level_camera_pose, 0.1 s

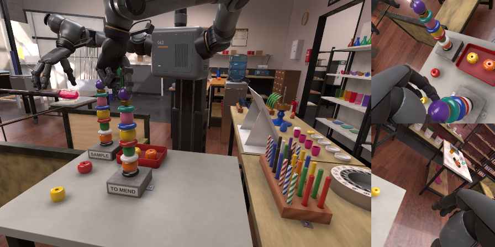R -472 93 730, 0 100 0, -43 0 -90, 96, tips 17 -13 122, 29 106 123, 6 107 125, -18 107 121. L -177 87 548, 29 92 -26, 79 -39 -47, 19, tips 17 -21 124, 25 -68 125, 6 -45 64, -13 -42 57. Camera 401, 1 31 95, 100 -3 0
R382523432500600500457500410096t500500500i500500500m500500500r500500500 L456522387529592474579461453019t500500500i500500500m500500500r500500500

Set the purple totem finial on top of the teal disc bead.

L456522388513592463547461421003t504479495i498519493r500501501
